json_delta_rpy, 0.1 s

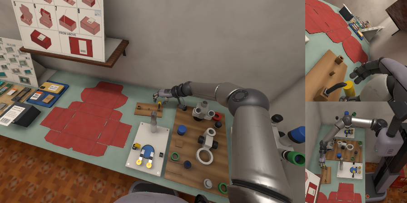R 567 4 74, 3 27 -96, 20 94 27, 34, tips 12 16 105, 20 63 106, 5 63 106, -9 34 55. Base. Camera 124 5 683, 59 5 -81, 8 -100 0

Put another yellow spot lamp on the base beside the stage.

{"arm": {"grip": 0.30, "thumb": {"thumb_x": 0.0, "thumb_y": 3.1, "thumb_z": 0.0}, "index": {"index_x": 0.0, "index_y": -3.0, "index_z": 0.0}, "middle": {"middle_x": 0.0, "middle_y": -3.0, "middle_z": 0.0}}}
